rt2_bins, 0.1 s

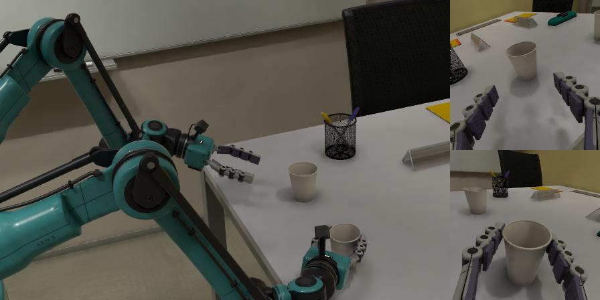R 786 -51 818, 65 75 -13, 74 -66 -13, 62. L 711 301 826, 83 -47 -31, -50 -87 0, 85. Camera 220 -1195 1679, 24 86 -45, 95 -31 -7

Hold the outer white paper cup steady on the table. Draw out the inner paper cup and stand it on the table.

0 128 128 128 128 128 128 50 128 128 128 128 128 128 69
